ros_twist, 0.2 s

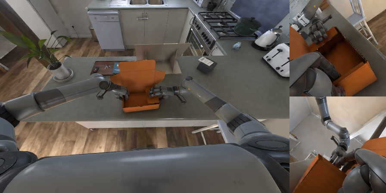R 483 -101 62, 1 74 -68, 0 68 74, 82, tips 17 -3 123, 28 96 125, 6 95 124, -17 94 121. L 485 121 62, 0 0 -100, -10 100 0, 3, tips 17 -35 123, 24 -54 125, 6 -56 124, -13 -57 121. Base. Head -4 57. Camera 118 -5 651, 54 -4 -84, -7 -100 0

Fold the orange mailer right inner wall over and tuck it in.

right_twist: {linear: {x: 0.001, y: 0.009, z: -0.030}, angular: {x: -0.53, y: 0.00, z: -0.04}}
right_gripper: {position: 0.075}
right_thumb: {thumb_x: -0.001, thumb_y: 0.036, thumb_z: 0.003}
right_index: {index_x: 0.002, index_y: -0.025, index_z: 0.005}
right_middle: {middle_x: 0.000, middle_y: 0.010, middle_z: -0.001}
right_ring: {ring_x: 0.005, ring_y: -0.008, ring_z: 0.000}
left_twist: {linear: {x: 0.000, y: 0.000, z: 0.000}, angular: {x: 0.00, y: 0.00, z: 0.00}}
left_gripper: {position: 0.000}
left_thumb: {thumb_x: 0.000, thumb_y: 0.000, thumb_z: 0.000}
left_index: {index_x: 0.000, index_y: 0.000, index_z: 0.000}
left_middle: {middle_x: 0.000, middle_y: 0.000, middle_z: 0.000}
left_ring: {ring_x: 0.000, ring_y: 0.000, ring_z: 0.000}
cmd_vel: {linear: {x: 0.000, y: 0.000}, angular: {z: 0.00}}
head: {pan: 0.00, tilt: 0.00}
